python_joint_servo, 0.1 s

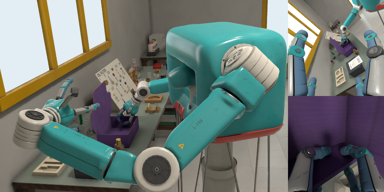R joints -31 40 18 103 39 -46 57, 274 -622 43, 55 -24 -80, 25 -87 43, 29, tips 0 -21 123, 20 0 123, 0 21 123, -21 0 123. L joints 50 24 -17 74 -59 90 -156, 465 64 390, -38 -92 -12, -92 38 0, 126, tips 0 73 123, 73 0 123, 0 -73 123, -73 0 123. Torso joints 560. Base. Camera 396 948 685, -15 -94 -31, -98 18 -8
right.servo_j([-0.545, 0.701, 0.318, 1.798, 0.677, -0.795, 0.994])
right.gripper.move(0.029)
right.move_thumb(0.000, -0.021, 0.123)
right.move_index(0.020, 0.000, 0.123)
right.move_middle(0.000, 0.021, 0.123)
right.move_ring(-0.021, 0.000, 0.123)
left.servo_j([0.869, 0.418, -0.303, 1.296, -1.032, 1.573, -2.726])
left.gripper.move(0.126)
left.move_thumb(0.000, 0.073, 0.123)
left.move_index(0.073, 0.000, 0.123)
left.move_middle(0.000, -0.073, 0.123)
left.move_ring(-0.073, 0.000, 0.123)
torso.move(0.560)
base.move(0.000, 0.000, 0.000)

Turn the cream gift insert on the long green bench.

right.gripper.move(0.036)
right.move_thumb(0.000, -0.024, 0.123)
right.move_index(0.025, 0.000, 0.123)
right.move_middle(0.000, 0.025, 0.123)
right.move_ring(-0.025, 0.000, 0.123)
